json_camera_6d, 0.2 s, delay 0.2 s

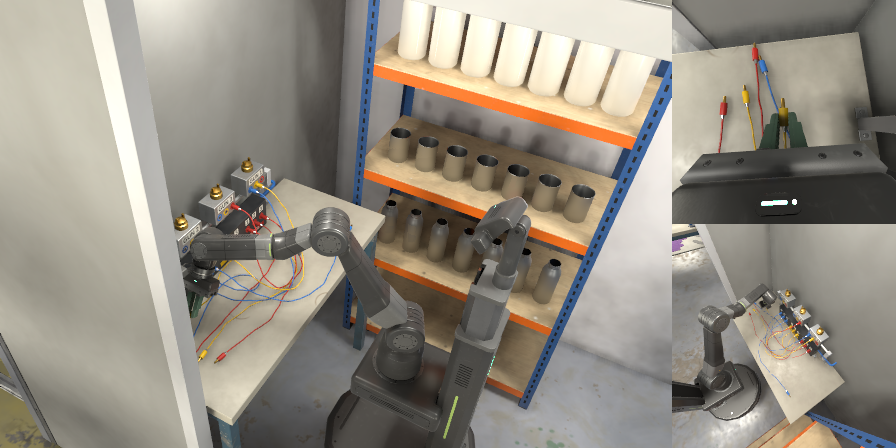R -426 259 1759, -28 93 23, -87 -35 34, 12. Base. Camera 2256, 4 -75 -66
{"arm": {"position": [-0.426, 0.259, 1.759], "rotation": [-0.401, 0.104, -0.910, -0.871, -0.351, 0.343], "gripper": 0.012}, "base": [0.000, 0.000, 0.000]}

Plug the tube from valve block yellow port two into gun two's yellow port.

{"arm": {"position": [-0.414, 0.223, 1.753], "rotation": [-0.598, -0.002, -0.802, -0.698, -0.492, 0.521], "gripper": 0.000}, "base": [0.000, 0.000, 0.000]}
